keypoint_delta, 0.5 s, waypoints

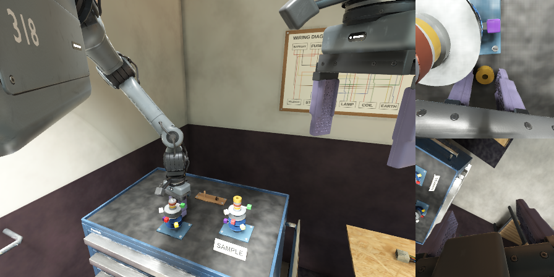R 171 87 244, 0 100 0, 31 0 -95, 94. L -122 524 689, 0 100 0, -77 0 64, 36. Base. Camera 542, -1 33 94, 100 3 0

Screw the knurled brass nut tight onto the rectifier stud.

R500500500 L500500500527500477473500523 B500500500
